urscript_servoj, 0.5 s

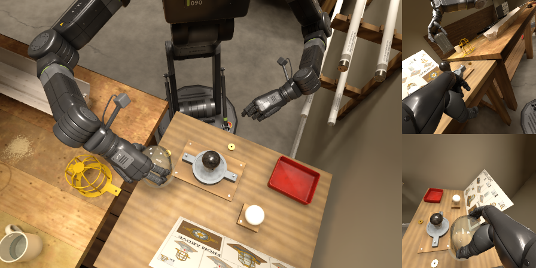R joints 71 48 -54 78 98 -72 -1, 549 -230 251, -21 35 -91, 85 52 0, 79, tips 15 -1 126, 23 93 126, 6 92 125, -10 42 57, -22 42 51. L joints 10 41 -22 113 84 -64 -39, 347 121 59, -6 -35 -94, -36 88 -31, 27, tips 15 -18 124, 16 -76 125, 6 -44 74, -10 -40 66, -22 -39 60. Torso joints 391. Base. Camera 789 -173 947, -39 10 -91, 16 99 4
servoj([1.2377, 0.8444, -0.9419, 1.3586, 1.7100, -1.2641, -0.0146]) # right
rq_move(45) # right
set_thumb([0.015, -0.001, 0.126]) # right
set_index([0.023, 0.093, 0.126]) # right
set_middle([0.006, 0.092, 0.125]) # right
set_ring([-0.010, 0.042, 0.057]) # right
set_little([-0.022, 0.042, 0.051]) # right
servoj([0.1757, 0.7205, -0.3896, 1.9717, 1.4741, -1.1086, -0.6871]) # left
rq_move(183) # left
set_thumb([0.015, -0.018, 0.124]) # left
set_index([0.016, -0.076, 0.125]) # left
set_middle([0.006, -0.044, 0.074]) # left
set_ring([-0.010, -0.040, 0.066]) # left
set_little([-0.022, -0.039, 0.060]) # left
set_torso([0.391])
set_base([0.000, 0.000, 0.0000])

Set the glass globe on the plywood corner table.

servoj([1.0145, 0.8619, -0.9342, 1.3003, 1.6729, -1.0707, -0.1293]) # right
rq_move(84) # right
set_thumb([0.016, 0.019, 0.127]) # right
set_index([0.023, 0.082, 0.126]) # right
set_middle([0.006, 0.082, 0.125]) # right
set_little([-0.021, 0.041, 0.052]) # right
servoj([0.1763, 0.7200, -0.3902, 1.9704, 1.4738, -1.1087, -0.6879]) # left
rq_move(182) # left
set_little([-0.021, -0.039, 0.059]) # left
set_base([0.000, 0.000, -0.0002])
